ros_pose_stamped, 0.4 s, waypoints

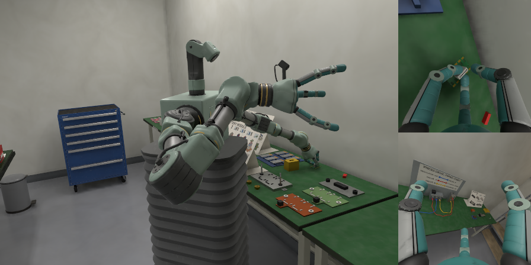R 505 -241 1387, 94 32 -7, 33 -94 3, 142, tips 0 -82 147, 71 41 147, -71 41 147. L 427 823 830, 34 55 -77, 40 66 64, 16, tips 0 22 146, 11 -6 148, -11 -6 148. Base. Camera 513 -1075 1504, -40 88 -24, 91 40 -6
right_pose: {position: {x: 0.5053, y: -0.2409, z: 1.3868}, orientation: {x: -0.720, y: -0.133, z: -0.674, w: 0.101}}
right_gripper: {position: 0.1421}
right_thumb: {thumb_x: 0.0000, thumb_y: -0.0818, thumb_z: 0.1467}
right_index: {index_x: 0.0707, index_y: 0.0408, index_z: 0.1467}
right_middle: {middle_x: -0.0707, middle_y: 0.0408, middle_z: 0.1467}
left_pose: {position: {x: 0.4269, y: 0.8229, z: 0.8299}, orientation: {x: 0.253, y: 0.905, z: 0.328, w: 0.095}}
left_gripper: {position: 0.0160}
left_thumb: {thumb_x: 0.0000, thumb_y: 0.0223, thumb_z: 0.1461}
left_index: {index_x: 0.0112, index_y: -0.0060, index_z: 0.1477}
left_middle: {middle_x: -0.0115, middle_y: -0.0061, middle_z: 0.1477}
base: {forward: 0.0000, left: 0.0000, turn_left: 0.000}

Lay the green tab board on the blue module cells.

right_pose: {position: {x: 0.5053, y: -0.2409, z: 1.3868}, orientation: {x: -0.720, y: -0.132, z: -0.674, w: 0.101}}
left_pose: {position: {x: 0.4301, y: 0.8210, z: 0.8536}, orientation: {x: 0.256, y: 0.904, z: 0.327, w: 0.096}}
left_gripper: {position: 0.0012}
left_thumb: {thumb_x: 0.0000, thumb_y: 0.0225, thumb_z: 0.1462}
left_index: {index_x: 0.0061, index_y: -0.0061, index_z: 0.1473}
left_middle: {middle_x: -0.0075, middle_y: -0.0062, middle_z: 0.1479}
base: {forward: 0.0001, left: -0.0001, turn_left: 0.000}
